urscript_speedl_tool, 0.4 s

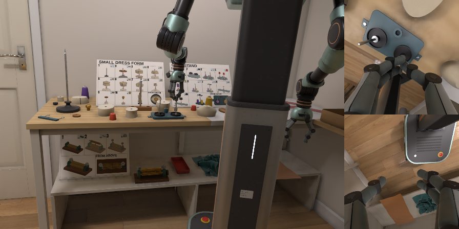R 584 384 1082, 0 100 0, -99 0 12, 59, tips 0 -39 145, 12 38 146, -12 38 146. L 37 284 1347, -3 100 -6, 73 6 68, 0, tips 0 6 145, 12 -2 145, -12 -8 146. Base. Camera 1151, 2 27 96, 100 -6 0

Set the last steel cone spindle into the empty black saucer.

speedl(in_tool([0.000, 0.000, 0.000, 0.00, 0.00, 0.00]), a=5) # right
rq_move(134) # right
set_thumb([0.000, 0.000, 0.000]) # right
set_index([0.000, 0.000, 0.000]) # right
set_middle([0.000, 0.000, 0.000]) # right
speedl(in_tool([-0.001, 0.000, 0.011, 0.02, -0.02, 0.00]), a=5) # left
rq_move(255) # left
set_thumb([0.000, 0.000, 0.000]) # left
set_index([0.000, 0.000, 0.000]) # left
set_middle([0.000, 0.000, 0.000]) # left
set_base([0.000, 0.000, 0.000])
